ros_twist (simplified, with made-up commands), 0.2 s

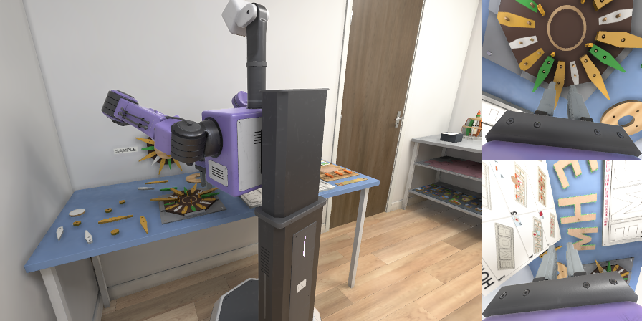R 399 -211 197, 0 0 -100, -97 26 0, 21. L 325 57 50, 0 0 -100, 100 9 0, 26. Base. Camera -527 516 455, 76 -58 -29, -62 -79 -2

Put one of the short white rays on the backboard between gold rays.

right_twist: {linear: {x: 0.000, y: 0.000, z: 0.000}, angular: {x: 0.00, y: 0.00, z: 0.00}}
right_gripper: {position: 0.021}
left_twist: {linear: {x: 0.178, y: 0.135, z: 0.028}, angular: {x: 0.00, y: -0.01, z: -0.58}}
left_gripper: {position: 0.026}
cmd_vel: {linear: {x: 0.000, y: 0.000}, angular: {z: 0.00}}
